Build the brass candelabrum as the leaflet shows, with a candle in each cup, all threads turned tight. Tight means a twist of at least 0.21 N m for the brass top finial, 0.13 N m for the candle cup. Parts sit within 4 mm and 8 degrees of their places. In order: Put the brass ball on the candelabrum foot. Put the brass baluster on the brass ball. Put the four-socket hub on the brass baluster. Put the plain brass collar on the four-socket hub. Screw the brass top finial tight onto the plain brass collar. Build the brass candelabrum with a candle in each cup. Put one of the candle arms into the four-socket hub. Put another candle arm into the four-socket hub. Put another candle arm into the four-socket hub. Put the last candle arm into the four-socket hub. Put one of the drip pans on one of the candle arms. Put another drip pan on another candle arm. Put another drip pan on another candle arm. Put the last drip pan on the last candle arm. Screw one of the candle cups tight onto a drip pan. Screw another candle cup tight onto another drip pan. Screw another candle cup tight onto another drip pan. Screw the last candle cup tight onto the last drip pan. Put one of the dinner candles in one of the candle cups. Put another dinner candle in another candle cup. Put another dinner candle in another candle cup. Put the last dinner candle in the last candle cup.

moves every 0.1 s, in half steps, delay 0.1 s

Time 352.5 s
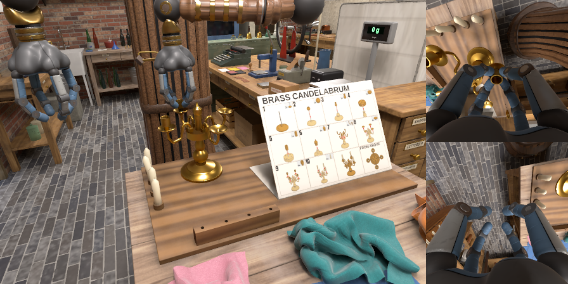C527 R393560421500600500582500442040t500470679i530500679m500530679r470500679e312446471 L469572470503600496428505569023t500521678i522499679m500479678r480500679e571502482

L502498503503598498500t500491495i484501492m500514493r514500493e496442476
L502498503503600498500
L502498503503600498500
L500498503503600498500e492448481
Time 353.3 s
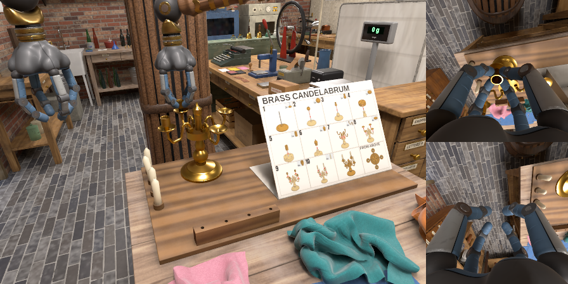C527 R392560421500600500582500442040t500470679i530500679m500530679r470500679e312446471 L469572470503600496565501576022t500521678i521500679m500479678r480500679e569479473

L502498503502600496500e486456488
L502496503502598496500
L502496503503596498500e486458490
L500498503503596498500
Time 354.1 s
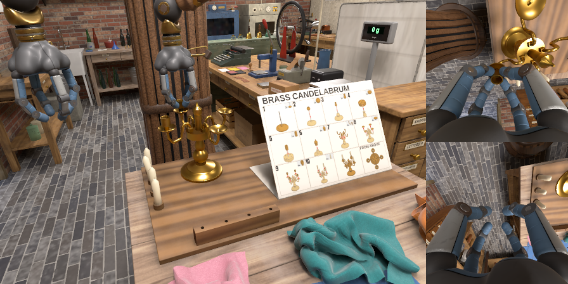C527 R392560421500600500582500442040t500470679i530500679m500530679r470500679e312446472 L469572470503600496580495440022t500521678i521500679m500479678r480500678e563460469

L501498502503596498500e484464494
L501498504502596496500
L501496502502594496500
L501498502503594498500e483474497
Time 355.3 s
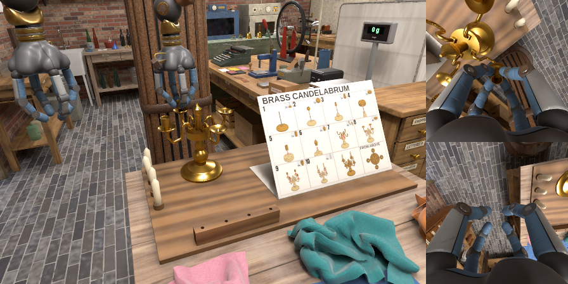C527 R392560421500600500582500442040t500470679i530500679m500530679r470500679e312446471 L469572470503600497407501464022t500521678i521500679m500479678r480500678e552441466

Lt500492496i486501493m501512494r512501494
Lt500494497i489501494m501509495r509501496
Lt500496499i493500497m500505498r505500498
Lt500499500i499500500m500501500r501500500
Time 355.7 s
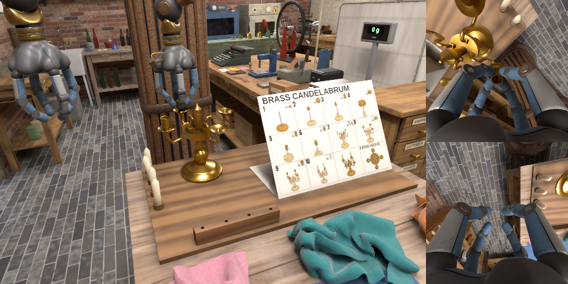C527 R393560421500600500582500442040t500470679i530500679m500530679r470500679e312446471 L469572470502600497405501469022t500521678i521500679m500479678r480500678e552440466

L501498502500498500500t500500499i501500500m500499500r500500499
L502498503500496500500t500501499m500499499r499500499
L502500503500490500500t500502499i502500499m500498499r498500499
L502500503500482500500t500502500i502500500m500498500r498500500
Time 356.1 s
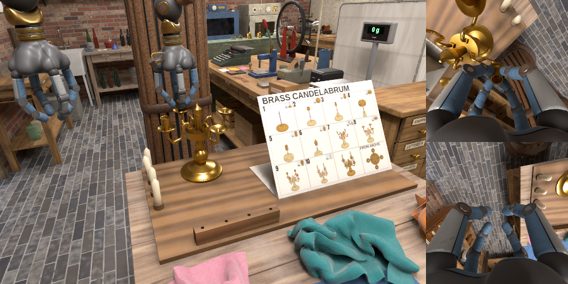C527 R392560421500600500582500442040t500470679i530500679m500530679r470500679e312446471 L469572470503600497405501468026t500523679i523500680m500478679r478500679e552441466

L501498502498464501500t500502500i503500500m500498500r498500500
L500498503497434502500t500501500i502500500e510518500
L501498504497412502500m500499500
L502500503497404502500i501500500m500499500r499500500e513526501
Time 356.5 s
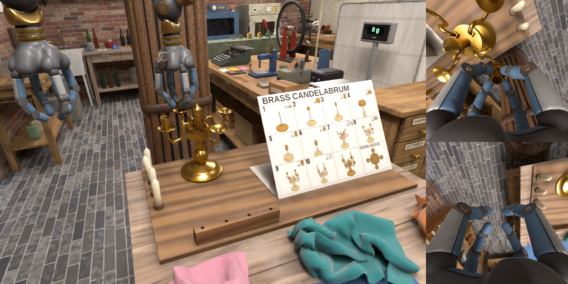C527 R393560421500600500582500442040t500470679i530500679m500530679r470500679e312446471 L469572470503600497419500441030t500525678i525500679m500476678r476500678e553443466

L502500503496402505500t500501500m500498500r498500500
L501500504496404505500e517530503
L501500504497404502500m500499501
L500498503497404502500e508530501
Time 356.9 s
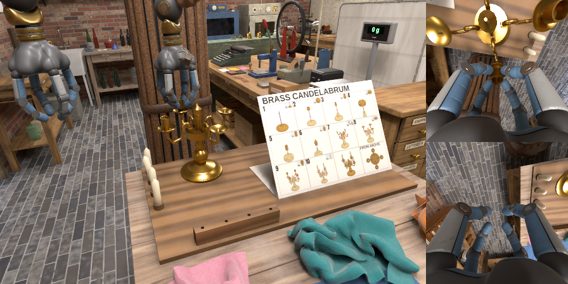C527 R392560421500600500582500442040t500470679i530500679m500530679r470500679e312446471 L469572470502600497480497402032t500526678i526500679m500474678r474500678e557449467

L501500504497404502500
L502498503498404504500e516536506
L502498503498402504500
L502500503497402502500e515532504
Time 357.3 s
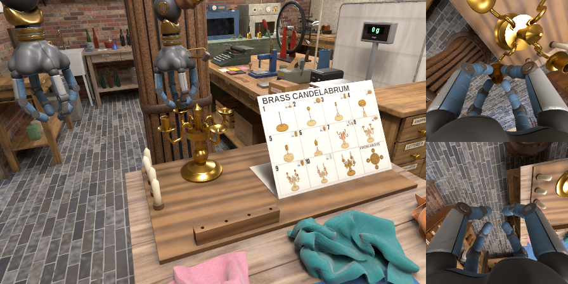C527 R392560421500600500582500442040t500470679i530500679m500530679r470500679e312446471 L469572470503600497551496414033t500526678i526500679m500474679r474500678e561456468

L502500503495404503500
L501498504497404502500
L501498504497404502500e512536506
L501500504497404502500
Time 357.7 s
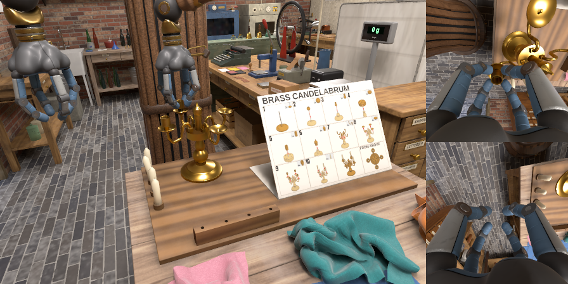C527 R393560421500600500582500442040t500470679i530500679m500530679r470500679e312446472 L469571470503600497596496472033t500526678i526500679m500474679r474500678e564464470

L501500502496404505500e510540510
L501502502496404505500
L502500503497404502500e510542510
L501500504497404502500
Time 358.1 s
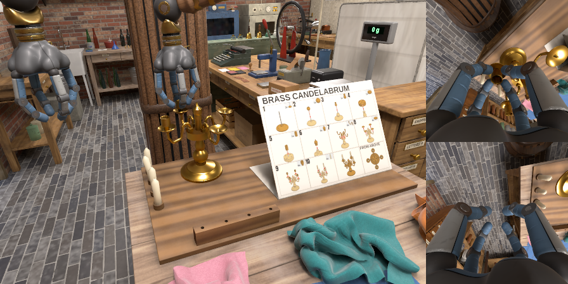C527 R392560421500600500582500442040t500470679i530500679m500530679r470500679e312446471 L469572470503600497590499544033t500526678i526500679m500474679r474500678e567473472

L501498502497404502500e508542511
L502500503496402505500
L502498503495400503500e509548516
L501500504497400502500
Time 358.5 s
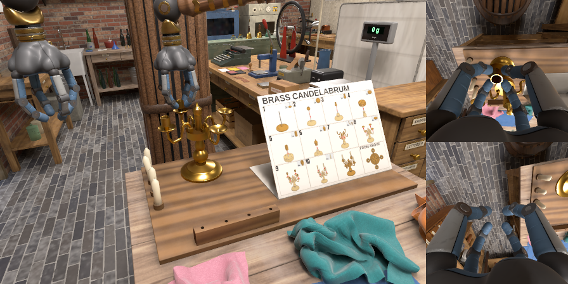C527 R392560421500600500582500442040t500470679i530500679m500530679r470500679e312446471 L469572470503600497537502593033t500526678i526500679m500474679r474500678e570483475

L500500503497400502500e501550516
L501500502495400503500
L502498503495398503500e503552522
L501500504498406504500
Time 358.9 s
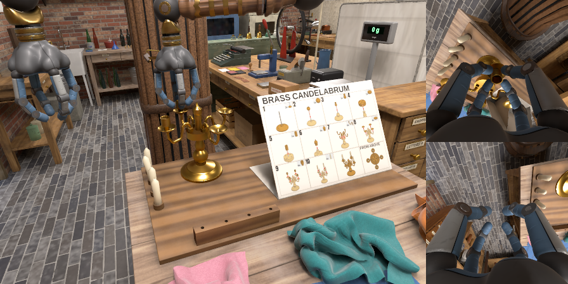C527 R392560421500600500582500442040t500470679i530500679m500530679r470500679e312446471 L469572470503600497462504592033t500526678i526500679m500474679r474500678e571495479

L501498504497442502500
hold
L501498502
L501500502
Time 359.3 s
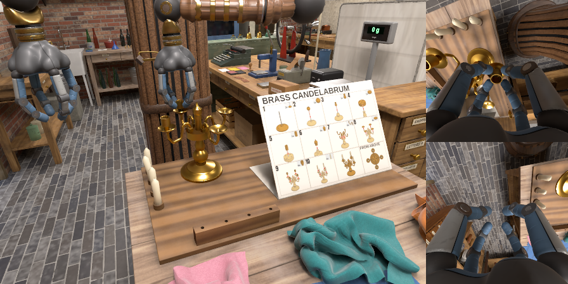C527 R393560421500600500582500442040t500470679i530500679m500530679r470500679e312446471 L469572470503600497425504566033t500526678i526500679m500474679r474500678e571502482

L501500502500500500500
hold
L501498504t500496501i494500500m500506500r504500501
hold
